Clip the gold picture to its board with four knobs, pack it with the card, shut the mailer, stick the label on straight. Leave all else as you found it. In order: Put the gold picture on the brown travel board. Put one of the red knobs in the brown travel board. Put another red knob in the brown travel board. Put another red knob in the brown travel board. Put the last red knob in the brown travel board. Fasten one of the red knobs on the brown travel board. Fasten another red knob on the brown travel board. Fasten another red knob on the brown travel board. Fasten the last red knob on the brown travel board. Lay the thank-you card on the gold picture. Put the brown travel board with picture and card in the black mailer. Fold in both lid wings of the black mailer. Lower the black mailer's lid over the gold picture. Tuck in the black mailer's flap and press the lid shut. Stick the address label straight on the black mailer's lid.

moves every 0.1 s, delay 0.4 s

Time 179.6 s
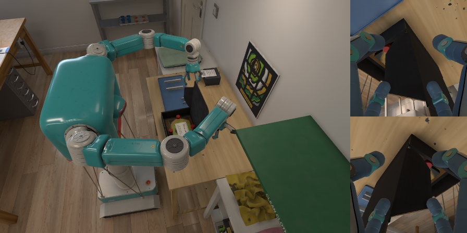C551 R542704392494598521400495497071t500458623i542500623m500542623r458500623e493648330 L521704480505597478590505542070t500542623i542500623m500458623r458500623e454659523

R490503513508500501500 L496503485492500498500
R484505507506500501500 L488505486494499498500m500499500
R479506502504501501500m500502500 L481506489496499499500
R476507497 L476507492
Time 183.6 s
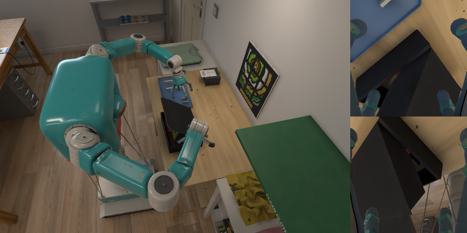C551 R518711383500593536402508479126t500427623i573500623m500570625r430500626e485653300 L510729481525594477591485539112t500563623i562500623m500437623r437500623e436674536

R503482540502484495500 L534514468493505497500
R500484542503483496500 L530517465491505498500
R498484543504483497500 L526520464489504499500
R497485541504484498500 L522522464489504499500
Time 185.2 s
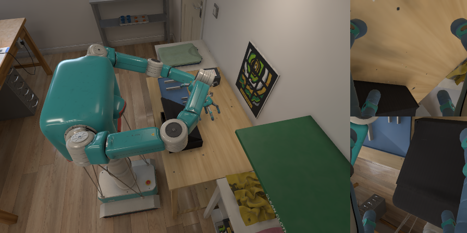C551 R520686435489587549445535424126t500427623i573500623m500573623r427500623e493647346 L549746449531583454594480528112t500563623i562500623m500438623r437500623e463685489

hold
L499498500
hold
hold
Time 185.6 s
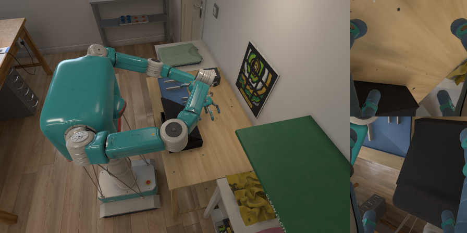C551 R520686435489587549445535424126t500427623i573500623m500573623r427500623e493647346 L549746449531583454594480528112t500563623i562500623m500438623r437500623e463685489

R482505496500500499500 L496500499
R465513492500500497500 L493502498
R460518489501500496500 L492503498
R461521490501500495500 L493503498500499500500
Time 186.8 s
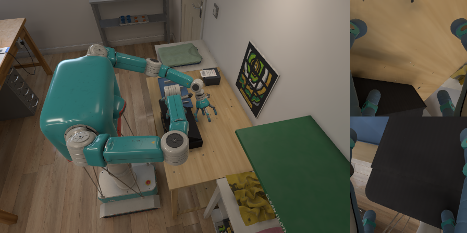C551 R492706430503590543450539422126t500427623i573500623m500573623r427500623e494650335 L544749448532583454594481529112t500563623i562500623m500438623r437500623e460689494

R487539499496502492500
R490537499498501492500
R492531499500501492500
R494525499502501492500m500502499
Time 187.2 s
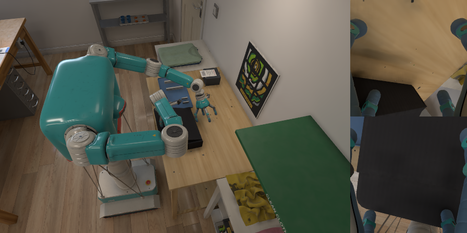C551 R483723429517594530453535419126t500427623i573500623m500572624r427500623e493653345 L544749448531583454594481529112t500563623i562500623m500438623r437500623e460689494

R495521499502500491500
R494519499503500490500
R494519498504500490500
R495518498504500491500 L500499500
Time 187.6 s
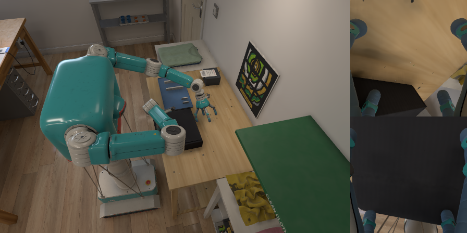C551 R480739428528592527456538419126t500427623i573500623m500572623r427500623e492663352 L544749448531583454594481529112t500563623i562500623m500438623r437500623e460689494

R491512497m500497501
R489505497m500496502
R497498499500499502500 L498499500
R507495501499500505500e504489495 L496499499
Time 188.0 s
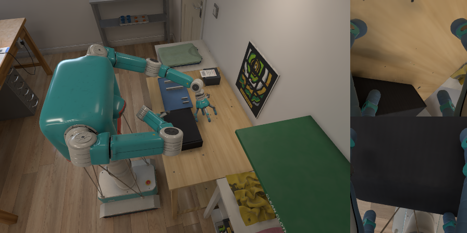C551 R477746427540587530462545420126t500427623i573500623m500576622r427500623e490671355 L544749448532583454594481529112t500563623i562500623m500438623r437500623e460689494

R512493503499500506500 L494500499
R514492504499500505500 L494500498
R513490503499500503500 Lm500494498
R513487503499499502500m500492503 Lm500490497
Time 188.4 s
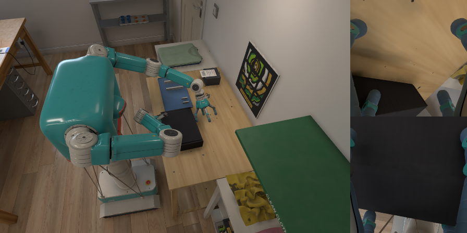C551 R475749427540586530462546420126t500427623i573500623m500573623r427500623e488675356 L544749448532583454594481529112t500563623i562500623m500438623r437500623e460689495

R513486503500499502500i498500501m500490505 L496502497m500486496
R513485503500499502500m500488505r502500501 Lm500482496
R513485503i497500501m500487506r503500501 Lm500478495
R514486503500500501500m500484507 Lm500476494
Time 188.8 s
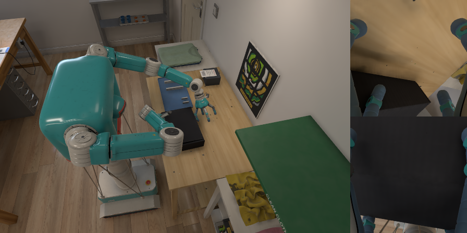C551 R478745428534590528458542419126t500427623i574500623m500580620r426500622e490670354 L543749449532583454594480529101t500563623i562500623m500448625r437500623e459689496

R515487503i496500502m500483507r504500502 Lm500474493
R517489504i496500502m500482507 Lm500472492
R518492504501499499500i495500502m500481507r505500502 Lm500470491
R519494504i493500503m500481508r505500502e501493498 Lm500469489
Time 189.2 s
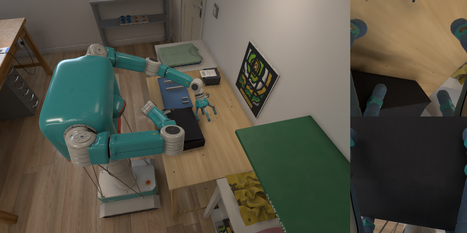C551 R481739428532591528457540419126t500427623i575500622m500580619r425500622e491665353 L543749449532583454593480529100t500563623i562500623m500450625r437500623e459689496

R519497505501499499500i491500504m500481507r505500502 Lm500469488
R517499504502499499500m500483507 Lm500471488
R510499503i490500504m500485505 Lm500477489
Ri492500503r499500499 Lm500485492
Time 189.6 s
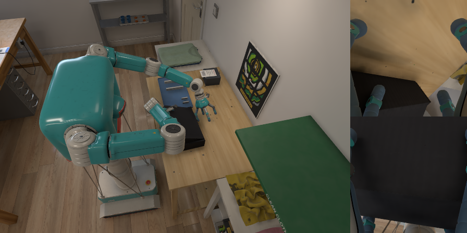C551 R486735429533590528458540419126t500427623i577500621m500576621r426500623e492662352 L544749449532583454593480529104t500563623i562500623m500445626r437500623e460689496

R501498501m500493502r497500499 Lm500491495
R501498501500500500500m500496501 Lm500496498
Ri498500501m500498501 Lm500499499
Ri499500501m500500501 Lm500502501
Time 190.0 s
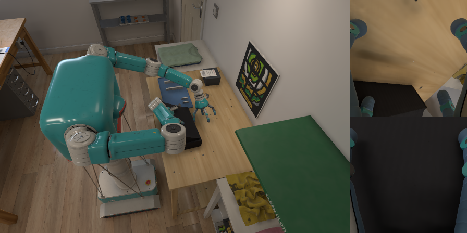C551 R491735430534590529458542419125t500427623i570500624m500565626r430500624e492660352 L543750448532583454594480529126t500563623i562500623m500424618r437500623e459689496

R500499501500499501500m500501500 Lm500504502
R500499502495499505500i500500499m500501499 L498499498m500505503
R500499504490499509500i500500499m500500499 Lm500507503
R501503505488499511500m500501499 Lm500508503
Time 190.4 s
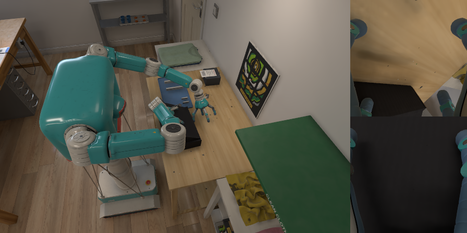C551 R491735430534590528458542419125t500427623i569500625m500566626r427500623e492660352 L543750448532583454594480529126t500563623i562500623m500424618r437500623e459689496

R501507504489500511500i498500501 Lm500508502
R500510502490501511500m500500499
R500511501491501510500i493500504m500499501
R500512500493500510500i492500504m500498501 Lm500501501
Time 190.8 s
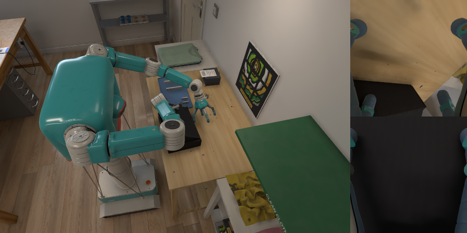C551 R491735432526594520456530415126t500427623i574500622m500570624r427500623e491659355 L542750448531583454594481529119t500563623i562500623m500430621r437500623e459689496

R499513500494500511500t500504502i490500505
R499514499494500512500i489500504m500495502
R500514499494499512500t500506503i487500505r503500501
R501511499495499510500t500507503i486500505m500493503 Lm500496499
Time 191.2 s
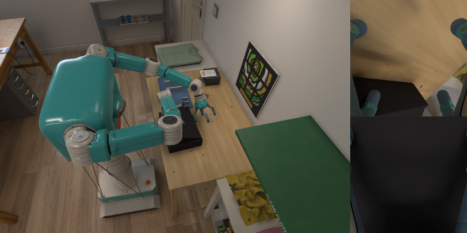C551 R491739432513599506451512413126t500424621i578500621m500575622r426500623e489661362 L542749448532583454594480529110t500563623i562500623m500439623r437500623e459689496

R501506500t500508503i486500505m500492503 Lm500495498
Rt500508503r504500501 Lm500494498
Ri486500505m500491504r505500502
R500502499t500509504i485500505m500491504 Lm500493498
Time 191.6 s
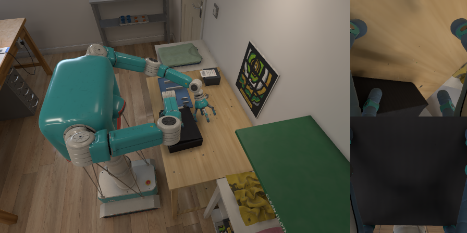C551 R490742432502600502451503413126t500424622i576500622m500576622r425500622e488664364 L542749448532583454594480529109t500563623i562500623m500440624r437500623e459689496

R494495497497499502500m500490504r505500502 Lm500492498
R485488495498499501500t500510504i484500505m500489504
R474487492499499500500 Lm500493498
R467490490500499498500t500501500i501500500m500501500r499500500 L498498500500499499500
R469499491501500496500t500495498i509500497m500506498r498500499 L500494505500498499500m500497498
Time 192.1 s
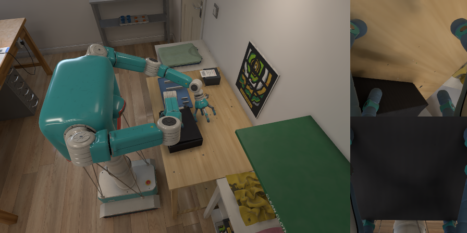C551 R490743432501600502451502413126t500425622i576500622m500576622r426500622e488665364 L542749448532583454594480529109t500563623i562500623m500440624r437500623e459689496

R475506493501500494500t500494498i510500497r498500499 L503489510500497500500m500498499
R483510496501500495500t500495498i508500497 L504484511500497500500m500501500
R490511498501500496500m500502499r499500500 L503480508500497500500m500504501
R494511498 L501473506
